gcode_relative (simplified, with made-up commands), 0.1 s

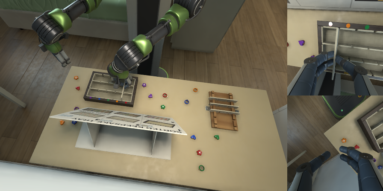R 323 -381 114, -1 0 -100, 53 85 0, 22, tips 0 -20 146, 12 19 146, -12 19 146. L 388 -67 68, -6 12 -99, -3 -99 -12, 0, tips 0 7 145, 12 -8 147, -12 -8 147. Base. Camera 797 56 730, -48 -3 -88, -11 99 3

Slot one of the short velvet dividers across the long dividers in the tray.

T1 G91 G1 X0.0 Y0.0 Z0.0 A0.0 B0.0 C0.0 S22.2
T2 G91 G1 X0.5 Y0.1 Z-1.3
T2 M100 (middle) 0.0 0.1 -1.0
